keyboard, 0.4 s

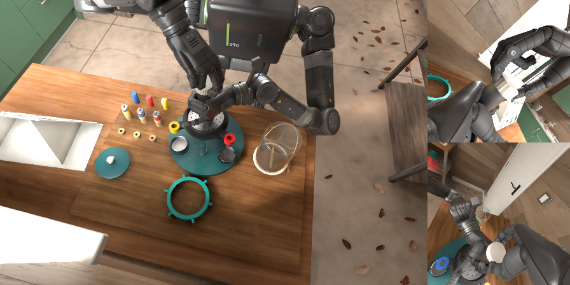R -18 433 379, -1 100 0, 74 1 -67, 38, tips 15 21 124, 24 74 125, 6 75 125, -10 40 61, -21 40 55. L -75 498 398, -93 3 35, 35 1 94, 42, tips 15 25 115, 20 -33 76, 6 -31 74, -8 -27 72, -29 -116 93. Base. Camera 755, 1 89 45, 100 -1 0

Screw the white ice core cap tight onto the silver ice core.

R> w1 e45 x15 ring 0 0 -3 little -1 0 -2 L> z2
